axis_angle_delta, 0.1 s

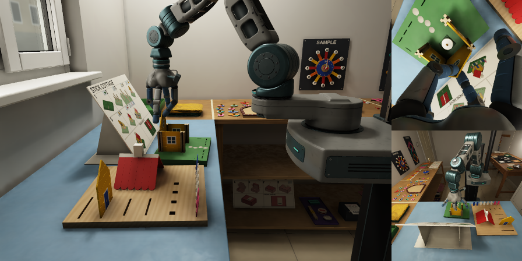R 574 -204 153, 2 -1 -100, 100 -4 3, 0, tips 0 -7 156, 97 0 156, 0 9 157, -108 0 151. Base. Camera 376 774 382, 8 -95 -29, -100 -8 -1

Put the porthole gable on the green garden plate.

position: 0.0 0.0 -0.4; rotation: -0.35 -0.94 0.00 0.1; thumb: 0.0 0.8 -0.5; index: 0.0 0.0 0.0; middle: 0.0 -1.5 -1.0; ring: 0.0 0.0 0.0
base: 0.0 0.0 0.0
